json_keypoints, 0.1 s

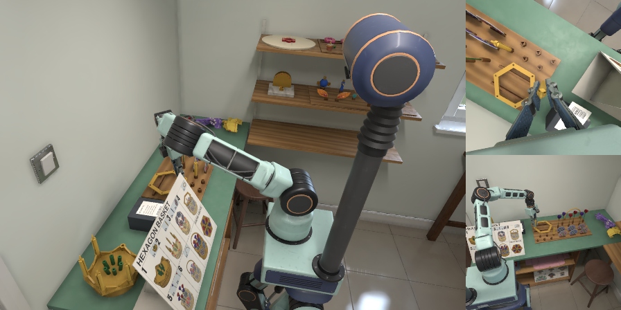R 489 -304 159, -12 -13 -98, -71 70 -1, 14. Base. Camera 141 705 970, 10 -83 -55, -99 -15 6
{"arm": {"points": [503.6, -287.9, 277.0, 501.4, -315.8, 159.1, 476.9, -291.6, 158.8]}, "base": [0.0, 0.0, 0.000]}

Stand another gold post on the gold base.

{"arm": {"points": [526.3, -229.2, 277.2, 516.0, -249.7, 159.0, 503.8, -233.8, 159.0]}, "base": [0.0, 0.1, 0.000]}
